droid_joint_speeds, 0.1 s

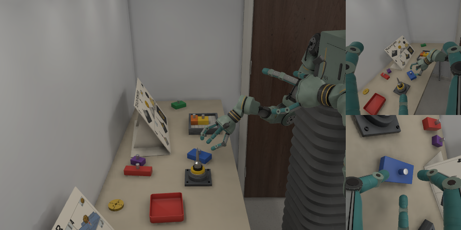R joints 13 12 -21 112 30 -89 103, 554 -143 80, 72 11 -68, 47 -80 37, 57, tips 0 -37 146, 31 18 146, -32 18 147. L joints 25 32 30 139 -110 103 -112, 381 206 457, 49 -87 -10, -82 -50 27, 142, tips 0 82 147, 71 -41 147, -71 -41 147. Torso joints 490. Base. Camera 749 1150 799, -3 -91 -40, -100 5 -5

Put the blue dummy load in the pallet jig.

[0.34, -0.08, -0.09, -0.77, -0.16, 0.55, -0.20, 0.73, 0.000, 0.030, 0.000, -0.040, -0.020, 0.000, 0.030, -0.020, 0.000, 0.00, 0.00, -0.01, -0.01, 0.00, 0.00, -0.01, 0.00, 0.000, 0.000, 0.000, 0.000, 0.000, 0.000, 0.000, 0.000, 0.000, 0.000, 0.000, 0.000, 0.00]
